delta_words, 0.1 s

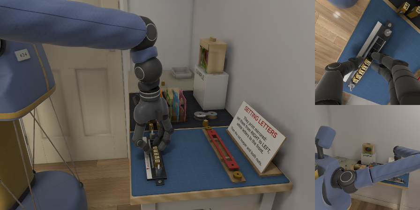R -12 440 652, 5 100 9, 81 -9 58, 20, tips 0 -22 176, 15 20 178, -15 21 178. Base. Camera 481, 0 41 91, 100 0 0

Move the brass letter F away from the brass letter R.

R left 3 up 21 away 4 ccw 3 open 2t500499500i500501500m500501500 B500500500
